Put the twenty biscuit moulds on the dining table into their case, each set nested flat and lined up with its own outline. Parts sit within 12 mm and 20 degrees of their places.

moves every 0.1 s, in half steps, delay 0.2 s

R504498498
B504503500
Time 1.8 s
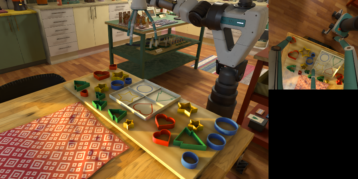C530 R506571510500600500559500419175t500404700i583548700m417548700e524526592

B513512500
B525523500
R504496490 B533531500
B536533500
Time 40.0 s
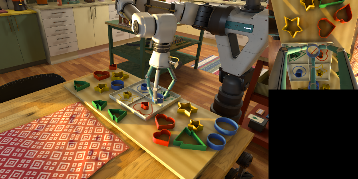C530 R522609428500600499402500479044t500471699i525514699m476514699e492525508

R468498646
R471500633e555526653
R477502616
R485508582
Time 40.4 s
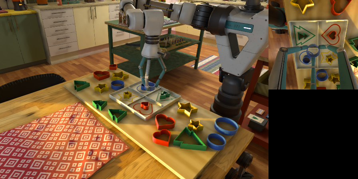C530 R516609453500600499402500479044t500471699i525514699m476514699e498530537

R492510553
R496508526
hold
hold
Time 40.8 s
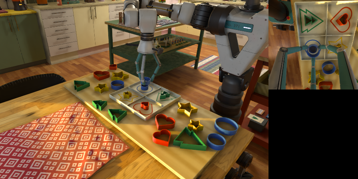C530 R514611462500600500402500479044t500471699i525514699m476514699e504533550

hold
R502508499
R501516502497500499500
R501522502
R501522502
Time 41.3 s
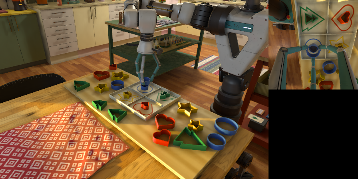C530 R514612462500600500402500479044t500471699i525514699m476514699e505534550

R502524499
R501528497
R504524498
R502516499
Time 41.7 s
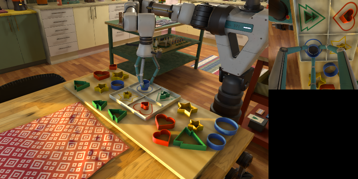C530 R514616462501600499402501479044t500471699i525514699m476514699e505535551

R502508499
hold
hold
hold
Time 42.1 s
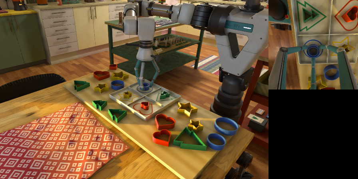C530 R514620462501600499402500479044t500471699i525514699m476514699e505536551

Rt500504499i494496499m506497499
R504500498t500501500i498499500m502499500
Rt500499500i500501500m499500500
Rt500499500i501501500m499500500
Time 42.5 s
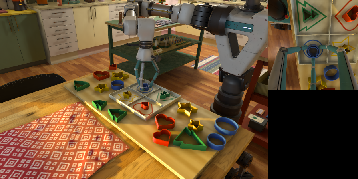C530 R514620462501600499402500479045t500470699i526514699m476514699e505536551

Rt500498500i502501500m498501500
R503494501t500498500i502501500m498501500
R503478501t500495500i504502500m494503500
R504458498i504502500m495503500
R507446491500502500500m496502500
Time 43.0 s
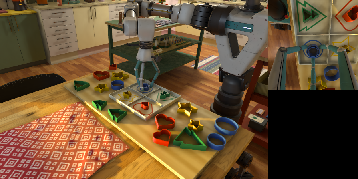C530 R514619463501600499402501479052t500467699i528516699m473516700e505536551

R515444479500504500500
R529456455500508500500e477472455
R543472432500512500500
R556486407501518502500
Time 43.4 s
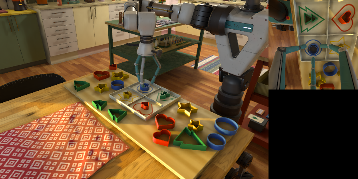C530 R515611460501600499402500481059t500464699i531518699m469518700e503533548

R568494389500522500500
R575496380500522500500e454466348
R577498379500522500500
R575498380500522500500
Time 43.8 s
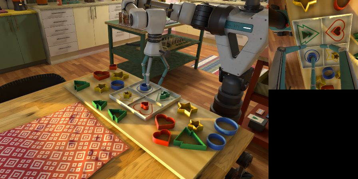C530 R525609445500600499400500491059t500464699i531518699m469518700e494527524

R575498380500524500500
R575498378500524500500e499488347
R576498377498524501500e512488348
R577498379498522501500e523486354
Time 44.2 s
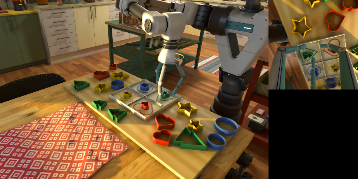C530 R539609421500600500400500507059t500464699i531518699m469518700e492523495

R576500381498522501500e531492361
R570504388498522501500e534502375
R562510400500520500500e535506392
R550518423499514498500
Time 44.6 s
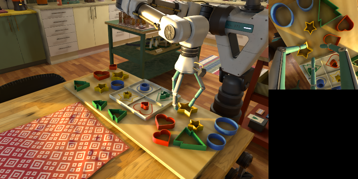C530 R552609401499600500402499520059t500464699i531518699m469518700e498521469

R536524446497510499500
R521520472
R510512487
hold
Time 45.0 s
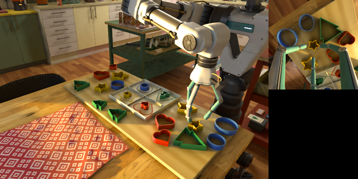C530 R559613390500600500404500527059t500464699i531518699m469518700e503523457

hold
hold
R501518502t500502500i498499500m502499500
R501536502t500504500i496498500m504498500
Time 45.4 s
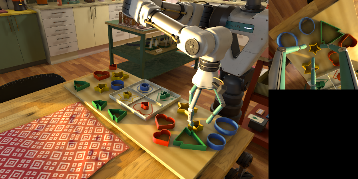C530 R559614390500600500404500527059t500464699i531518699m469518700e503523456

R501542502i496498500m504498500
R502530499t500504500i496498500m504497500
R504516498t500504500i496498500m504497500
Rt500504500i496498500m504497500
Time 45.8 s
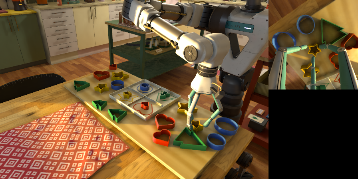C530 R559620390500600500404500527049t500468699i527516699m473516700e502526456

Rt500504500i496498500m505498500
Rt500504500i496498500m505498500
Rt500504500i496498500m505498500
R502496499t500504500i500499500m501500500
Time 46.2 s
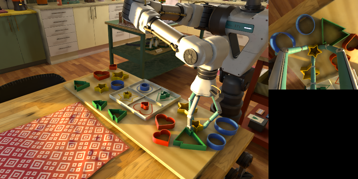C530 R559621390500600500404500527038t500474699i522513700m478512700e502527455

R502484499t500499500i498499499m502499499
R501468502t500503499i492496498m507496498
R494452507501502502500t500505498i489494497m510495497
R483442516501506502500
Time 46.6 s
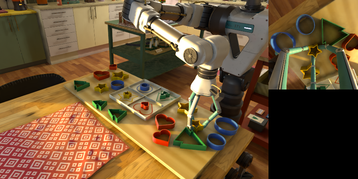C530 R559619390500600500404500527036t500475699i522513699m480511699e502526456

R457448537500512500500
R430460560500520500500m508498498e468480594
R404474581500526500500e459490625
R388486595502532499500e461498644
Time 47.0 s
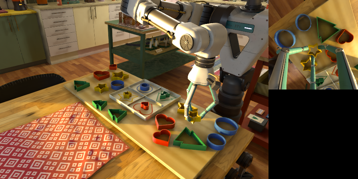C530 R550610397500600499406500535033t500477698i522512699m481509699e499521465

R378494603502534499500m509499498e467508655
R375498604502534499500e478510659
R375498606501534502500
R375498606501536502500
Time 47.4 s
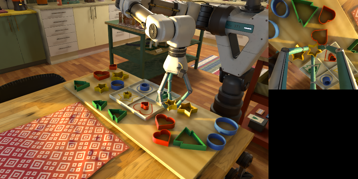C530 R531609412500600500414501551033t500477698i522512699m481510699e493521491

R375498604501536502500
R376498604503534501500e516520632
R388500595503532501500e520520615
R402502582501528502500e522516593
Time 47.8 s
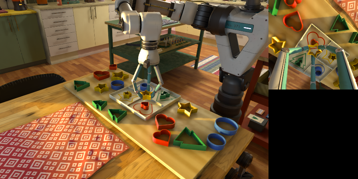C530 R509609430500600499426500568033t500477698i522512699m481510699e493525517

R430508560501520502500
R455510538501514502500
R479506517t500503500m509500498
R494502507
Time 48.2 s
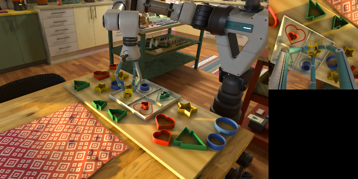C530 R494611442500600500437500578033t500477698i522512699m481510699e496527530

hold
hold
hold
R504508500499500503500
R505516502495498504500
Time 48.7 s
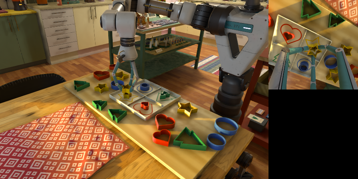C530 R493611442500600500438500578033t500478699i522512700m482510699e496528530

R506522504
R505524502
R504526500t500502500i489496497
R504528500
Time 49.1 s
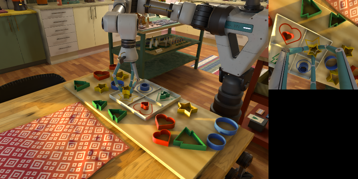C530 R493614443498600498437500578033t500478699i522512700m482510699e496529532

R503522501
R504516500
hold
hold
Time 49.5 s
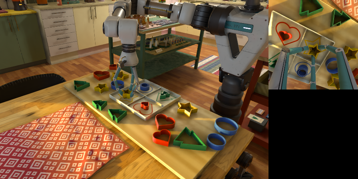C530 R494619443498600498437500577033t500477699i522512700m482510699e496531532

R502498499i488496497
R502498499
hold
hold
R502498499t500501499i494498498m504500499
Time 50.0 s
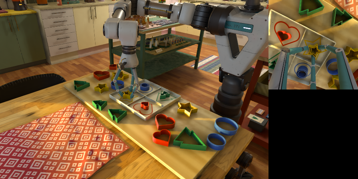C530 R494620443498600498437500578033t500477699i522512700m482510699e496531532

Rt500499500i500500501m500500501
R502500499i501500500m499501500
Rt500498501i501501500m499501500
Rt500498500i501501499m498501499
R504494498t500497500i502501500m498502500
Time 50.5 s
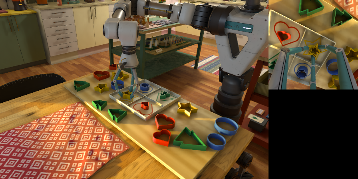C530 R493620443498600498437500578036t500476699i524513700m480511699e496531532

R504476498t500492500i506504500m492505500
R503458501t500490500i507504500m491506500
R500446511500504500500i504503500m492505500
R497444523500508500500e514482529
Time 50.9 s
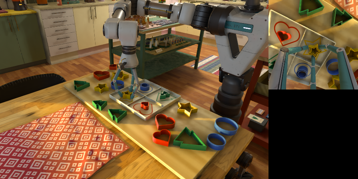C530 R493617443498600498437500578052t500468699i529517700m473515699e496530532

R490456550500518500500
R482472577500528500500
R473486607502538499500
R466494625502546499500
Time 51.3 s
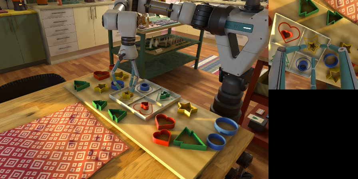C530 R492610448498600498442501581058t500464699i531518700m469518699e500529540

R463496635502550499500
R465498638502550499500
R465498640502550499500
R465498640502550499500
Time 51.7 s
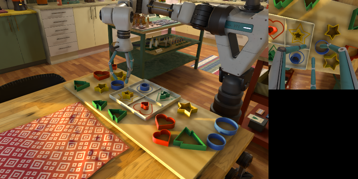C530 R485609469498600498466501594058t500464699i531518700m469518699e510535559

R465498638502550499500
R465496638502550499500
R463496639502550499500
R465498638502550499500e568536548
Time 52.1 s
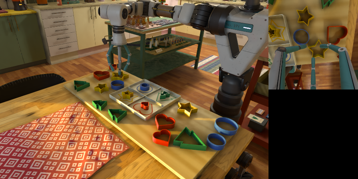C530 R478609493499600499495501600058t500464699i531518700m469518699e524542573

R467502629502546499500e559534538
R471508616502542499500e552532530
R477518590502532499500
R485524563500524500500
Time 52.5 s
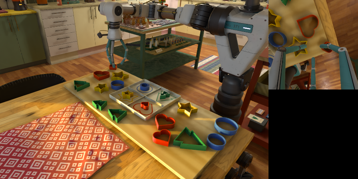C530 R471610519499600500527501596058t500464699i531518700m469518699e535548581

R492520534
hold
hold
hold
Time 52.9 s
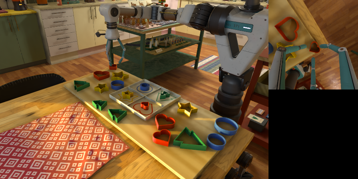C530 R468613527500600499537501593058t500464699i531518700m469518699e538550583

R504498498
hold
R504508498t500504501i495497500m504498501
R502528499500498500500
R502540499t500505500i495497500m504498500
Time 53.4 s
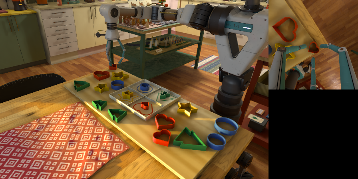C530 R469614527500600500537500593056t500465699i530517700m470517699e538550583

R502536499t500506500i495497500m505497500
R502522499t500506500i495497500m505497500
Rt500506500i495497500m504497500
Rt500506500i495497500m505497500
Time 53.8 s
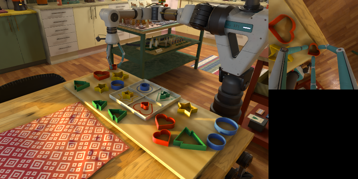C530 R468620527500600500536500593040t500473700i522513700m476514700e538549583

Rt500506500i499500500m505497500
Rt500503499i497498499m503499499
Rt500506497i491494497m507496497
R504490498t500505498i491494497
R504476498i492495498
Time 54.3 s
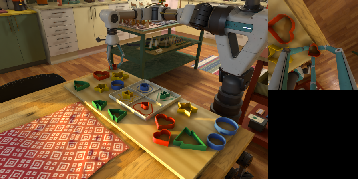C530 R468621527500600500536500593035t500477700i521513700m479513700e538549583

R506458493500498500500m506497499
R507444486500494500500
R518444464502484499500
R527452435502472499500m507496498e473492483
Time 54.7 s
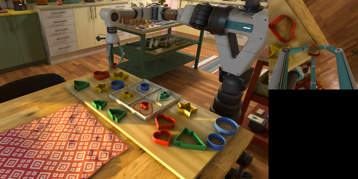C530 R469616526500600500535500594034t500477699i520512700m479512699e538549583

R539466406500458500500
R548480382500448500500
R556490368500442500500t500506499i491494497
R559496361500438500500
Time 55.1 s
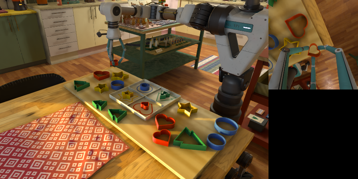C530 R474609512500600500514500599034t500477699i520512700m479512699e532546580

R558498359500438500500
R558498359499438498500t500506498m508496498
R558498359499438498500
R558498359499438498500e421456414
